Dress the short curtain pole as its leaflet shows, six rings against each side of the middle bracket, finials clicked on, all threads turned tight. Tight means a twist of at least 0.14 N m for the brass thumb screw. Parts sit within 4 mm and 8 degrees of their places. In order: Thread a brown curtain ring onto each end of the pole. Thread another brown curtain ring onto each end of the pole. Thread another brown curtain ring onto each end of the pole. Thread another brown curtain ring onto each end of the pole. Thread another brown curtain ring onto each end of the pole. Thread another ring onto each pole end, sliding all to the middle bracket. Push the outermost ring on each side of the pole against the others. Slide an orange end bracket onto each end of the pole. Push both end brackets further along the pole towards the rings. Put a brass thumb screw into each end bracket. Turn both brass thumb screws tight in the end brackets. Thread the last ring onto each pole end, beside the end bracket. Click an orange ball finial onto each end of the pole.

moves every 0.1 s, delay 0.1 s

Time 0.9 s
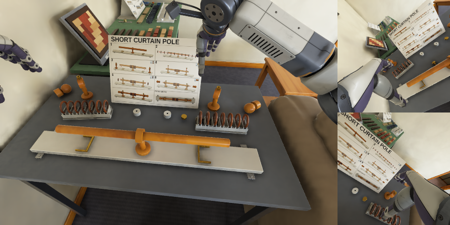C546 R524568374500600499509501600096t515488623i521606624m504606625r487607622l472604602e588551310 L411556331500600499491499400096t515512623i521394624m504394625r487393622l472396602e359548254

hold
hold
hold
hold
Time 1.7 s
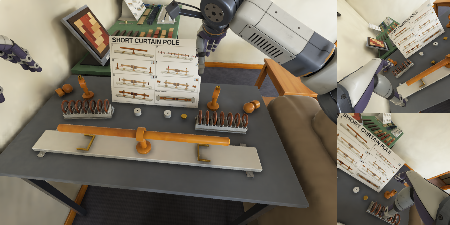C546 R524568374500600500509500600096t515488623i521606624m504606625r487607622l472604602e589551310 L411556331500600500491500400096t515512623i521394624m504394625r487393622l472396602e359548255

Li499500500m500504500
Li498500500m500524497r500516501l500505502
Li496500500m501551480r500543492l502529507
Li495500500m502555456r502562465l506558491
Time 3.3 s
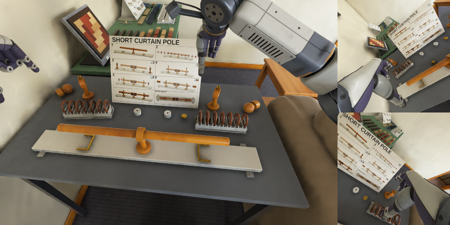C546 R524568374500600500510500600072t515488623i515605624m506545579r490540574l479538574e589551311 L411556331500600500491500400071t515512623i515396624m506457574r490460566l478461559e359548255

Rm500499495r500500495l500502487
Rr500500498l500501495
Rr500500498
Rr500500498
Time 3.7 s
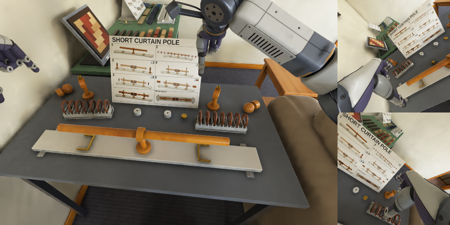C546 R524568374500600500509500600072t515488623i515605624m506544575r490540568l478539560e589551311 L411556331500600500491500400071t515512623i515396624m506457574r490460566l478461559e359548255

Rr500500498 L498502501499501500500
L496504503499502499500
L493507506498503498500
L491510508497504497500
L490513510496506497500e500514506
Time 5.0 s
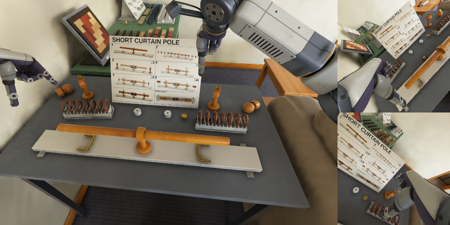C546 R524568374500600500509500600072t515488623i515605624m506544574r490540567l478539560e589551311 L406576346510598483456489411071t515512623i515396624m506457574r490460566l478461559e364568269

L518535530498524498500e517514535
L523533530499525499500e519508538
L526530530501525501500e521506538
L528527530502525502500e522499539
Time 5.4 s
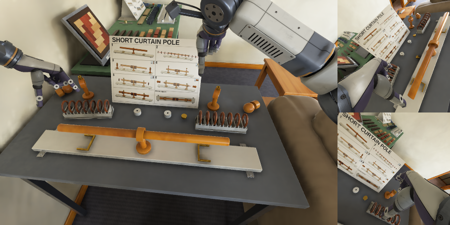C546 R524568374500600500510500600072t515488623i515605624m506544574r490540567l478539560e589551311 L411588356507597478433488427071t515512623i515396624m506457574r490460566l478461559e369571279

L528523529502525503500e524495539
L527519528503525504500e524490537
L525515526504524506500e524487534
L522511525504523507500e524483531
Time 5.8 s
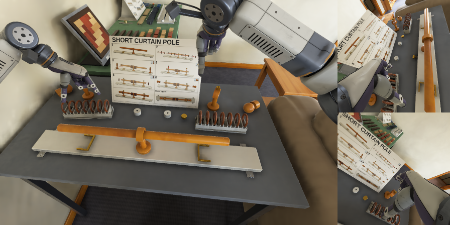C546 R524568374500600500510500600072t515488623i515605624m506544574r490540567l478539560e589551310 L421597367497598479413487452071t515512623i515396624m506457574r490460566l478461559e378570294

L518506523504521507500e523480528
L514503521505518507500e521480525
L510500520505516508500e519479520
L507498518504514508500e518482516
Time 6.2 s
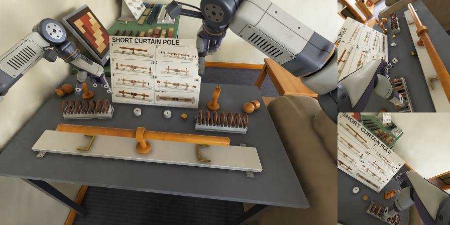C546 R524568374500600500510500600072t515488623i515605624m506544574r490540567l478539560e589551311 L428600377481598488404479480071t515512623i515396624m506457574r490460566l478461559e388561307

L504496515504512507500e515481514
L502496512503510506500e513486511
L501495510503507505500e509487507
L501496507502505503500
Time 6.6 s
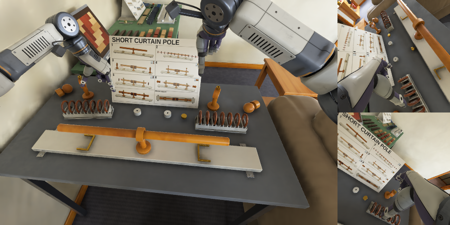C546 R524568374500600500509500600072t515488623i515605624m506544574r490540567l478539560e588551310 L429599383472596496404472493071t515512623i515396624m506457574r490460566l478461559e393556311

hold
hold
L500500500500501500500
hold
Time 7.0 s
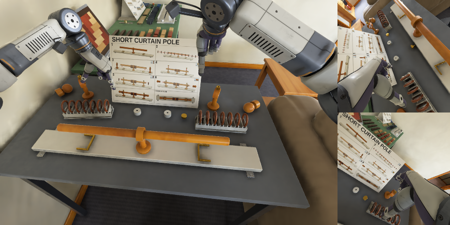C546 R524568374500600500509500600072t515488623i515605624m506544574r490540567l478539560e589551311 L429598385469595499405469497071t515512623i515396624m506457574r490460566l478461559e395554313

hold
hold
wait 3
R501506499499492499500t500510501i500484501 L500502500t500490501i500511501
R502512498497483498500t500512501i500483498 L500504500t500488501i500512501
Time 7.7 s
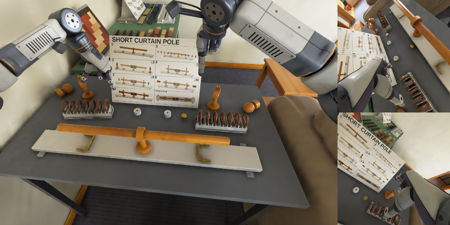C546 R524568374500600500509500600072t515488623i515605624m506544574r490540567l478539560e589551311 L430598385469595499405469497071t515512623i515396624m506457574r490460566l478461559e395554313

R504517498496477497500t500513501i500485496 L500506500t500487501i500512500
R504518498496476497500t500510497i501486483 L500507501t500490497i500510490
R504518498496476496500t500511491i501488485 L500508500t500489490i500512484
R503518497496476496500t501513483i501490489 L500508500t501487483i501511484
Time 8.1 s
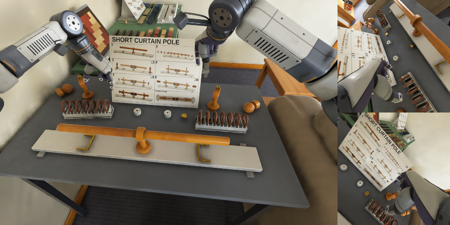C546 R525574373505600496480505598042t515504623i516580614m506544574r490540567l478539560e593555308 L429600385469595499405469497045t515496623i515415621m506457574r490460566l478461559e395555313

R503518497495475497500t501510485i501491497 L500509500i501510491
R504518497495475497500t501511491i502488500 L499509500t500489491i501510497
R504518497496476497500t501510497i501495500 L500510500t500489496i501510499
R503518497496476497500t501511499i501495500 L500510500t501490499i501505500
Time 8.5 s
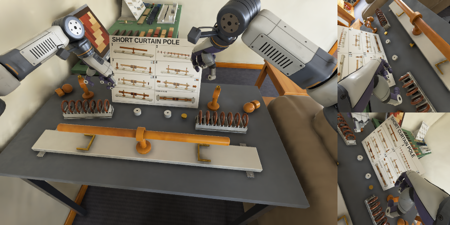C546 R527580372511599493453512588025t517517607i517569608m506544574r490540567l478539560e594558308 L430603385469595499405469497027t516484608i516427608m506457574r490460566l478461559e395556313

R503518497496475497500t501509499e501504499 L500511500t501491500i500505500
R503518497496475497500t499500499i500494498m500500499r500501499l501500499 L500511500t500499500i500502499
R504518498496475496500t500498500i500499500m501500500l501500500 L500511500t500497498i502510496m500500498r500499498l501499498
R503519497495476496500t500501500m500500501 L500511500t500500499i500502500m500499500r500499500l501500500
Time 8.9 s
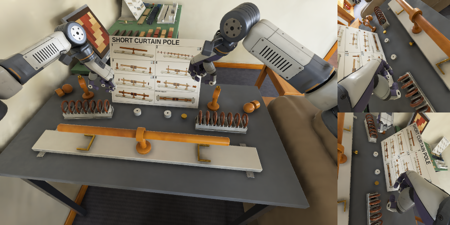C546 R528587371518598492428518567011t517528606i518564608m506544574r490540566l478539560e595561307 L429607385469595499405469497012t517472607i517434608m506457574r490460566l478461559e395558313

R503519497495475496500m500500501 L500510500t501498500m500500501
R503521496496475497500i500499499 L500510500t501495499i500504499m501500500r500500499
R504525497496475497500t501509496i502490495m500500497r500500498l500500498 L500508500t501487495i502512494m500500497r500500497l500500498
R504529497496476497500t500501500i499500500m500500499r500499500l500499500 L500508500t500500501i500499501m499500500r500501500l500500501
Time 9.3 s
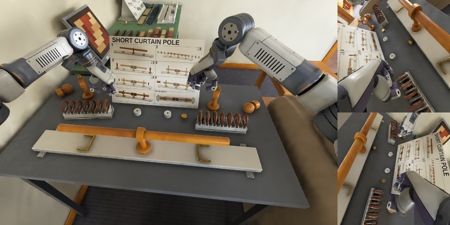C546 R530596370526596494410526536010t517529606i518563607m506543575r490541566l479539560e592565308 L429612385469595499405469497006t518469605i518439606m507457574r490459565l479461559e395561312

R503536497496480497500r500500501 L500507500i499494503m499500501r500500501l500500501
R502541497497484497500i499506503m500500502r500500501l500500501 L500507500m500500502
R501538498498491498500m500500501 L500506500
R500530499 L500505500
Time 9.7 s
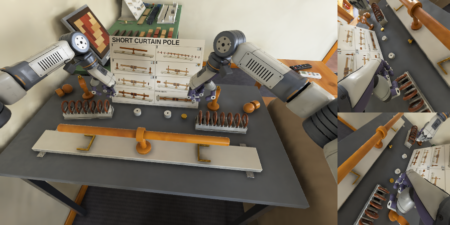C546 R531607369530595496406530513008t517530606i518564608m506543574r490540566l479539560e589569308 L429614385469595499405469497008t518470606i518437608m506456574r490460566l479461560e395562312

R500517500 L500503500
hold
hold
hold
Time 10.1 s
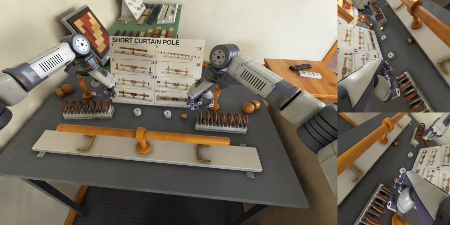C546 R531616369531595497405531510009t517530606i518564608m506543574r490540566l479539560e589573308 L429616385469595499405469497009t517470607i518436608m506456574r490460566l479461560e395562312

hold
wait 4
R500509500 L500509500
R500517500500499500500 L500517500500499500500
R500523500 L500522500
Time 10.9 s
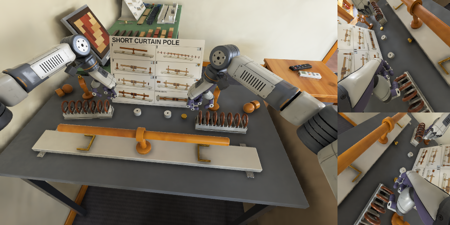C546 R531618369531595497405531509009t517530606i518564608m506543574r490540566l479539560e588574308 L429618385469595499405469497009t517470607i518436608m506456574r490460566l479461560e395564312

R499519500 L500519501
R499512499 L500512500
Re502499499
R500500500
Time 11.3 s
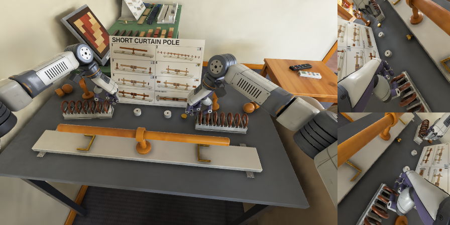C546 R531624368531595497405531509009t517530606i518564608m506543574r490540566l479539560e588576307 L430624385469595499405469497009t517470607i518436608m506456574r490460566l479461560e395566312

Rt500505500i500495500 Lt500495500i500505500
hold
Ri500495500 Li501505500
Ri500495500 Lt500498500i501506500
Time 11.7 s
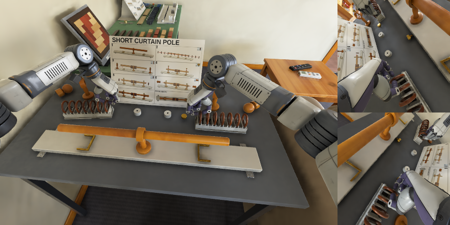C546 R531624368531595497405531509003t517534606i518560608m506543574r490540566l479539560e588576307 L429624385469595499405469497003t517466607i518440608m506456574r490460566l479461560e395566312

Rt500501500i501495500 Li501505500
Rt500501500i501494500 Lt500498500i500506500
Rt500502500i501494499 Lt500502499i500501499
Rt500500499i500499499 Lt500499498i500502498l500500499
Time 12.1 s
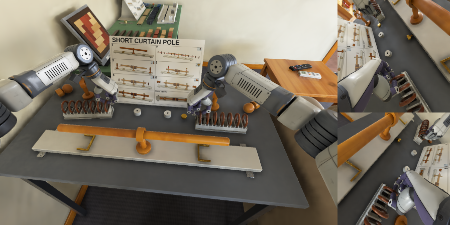C546 R531624368531595497405531509000t517535607i519555609m506543574r490540566l479539560e588576307 L429623385469595499405469497000t517465607i519445609m506456574r490460566l479461560e395566312

Rt501502498i501498498m500500498r500500498l500500499 Lt501496497i501504497m500500497r500500497l500500498
Rt501505496i501496496m500500497r500500497l501500497 Lt501494497i501505497l501500497
Ri501495497m500500497 Lm500500497r500500497
Rt500506498i500494497m500500497r500500497l501501497 Lt500494498i501506498m500500497r500500497l501499497
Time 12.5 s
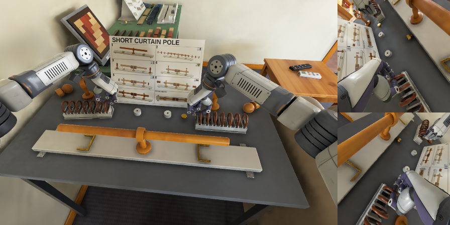C546 R531624368531595497405531509000t518536605i519554607m506543572r490540564l479539558e588576307 L429623385469595499405469497000t518465605i519446607m506456571r490460563l479461557e395566312

Rm500500497r500500497l501500497 Lm500500497
Rm500500497 Lm500500497r500500497l500500498
Rm500500497r500500497l500500498 Li501506497m500500497r500500497l500500498
Rt501505498m500500497l500500498
